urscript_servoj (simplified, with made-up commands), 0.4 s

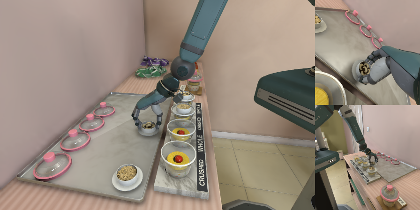R joints -64 42 117 -16 0, 279 484 32, 0 0 -100, 44 90 0, 49, tips 15 15 124, 21 79 125, 4 80 125. Torso joints 699. Base. Camera -215 596 375, 85 -25 -46, -30 -95 -2
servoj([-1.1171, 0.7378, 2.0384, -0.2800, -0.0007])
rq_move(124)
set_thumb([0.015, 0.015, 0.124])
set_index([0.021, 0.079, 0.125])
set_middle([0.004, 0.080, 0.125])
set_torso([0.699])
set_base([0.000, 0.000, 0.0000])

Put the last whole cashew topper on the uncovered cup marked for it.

servoj([-1.1181, 0.6953, 2.0484, -0.2474, 0.0000])
rq_move(169)
set_thumb([0.015, 0.025, 0.123])
set_index([0.021, 0.072, 0.124])
set_middle([0.004, 0.074, 0.124])
set_base([0.000, 0.000, -0.0001])
